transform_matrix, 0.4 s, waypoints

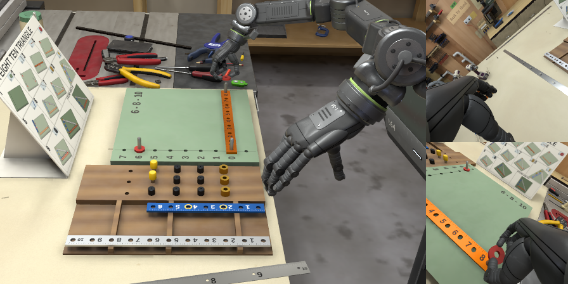R 380 -607 78, -14 26 -96, 99 3 -13, 13, tips 14 22 91, 14 56 92, 5 38 53, -8 36 47, -18 35 43. L 471 317 394, 0 0 -100, -100 0 0, 81, tips 13 10 103, 18 -89 104, 3 -90 105, -11 -90 102, -24 -88 86. Base. Camera 710 879 829, -16 -82 -54, -98 17 3
right matrix: 0.004 0.991 -0.136 0.380 0.966 0.031 0.256 -0.607 0.257 -0.132 -0.957 0.078; gripper: 0.013; thumb: 0.014 0.022 0.091; index: 0.014 0.056 0.092; middle: 0.005 0.038 0.053; ring: -0.008 0.036 0.047; little: -0.018 0.035 0.043
left matrix: 0.000 -1.000 -0.002 0.471 -1.000 0.000 -0.001 0.317 0.001 0.002 -1.000 0.394; gripper: 0.081; thumb: 0.013 0.010 0.103; index: 0.018 -0.089 0.104; middle: 0.003 -0.090 0.105; ring: -0.011 -0.090 0.102; little: -0.024 -0.088 0.086
base: 0.000 0.000 0.000

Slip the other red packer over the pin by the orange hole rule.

right matrix: 0.009 0.991 -0.136 0.381 0.968 0.025 0.249 -0.611 0.250 -0.134 -0.959 0.073; gripper: 0.000; thumb: 0.013 0.025 0.089; index: 0.015 0.051 0.090; ring: -0.008 0.035 0.048; little: -0.018 0.035 0.044
left matrix: 0.000 -1.000 -0.001 0.471 -1.000 0.000 -0.001 0.318 0.001 0.001 -1.000 0.394
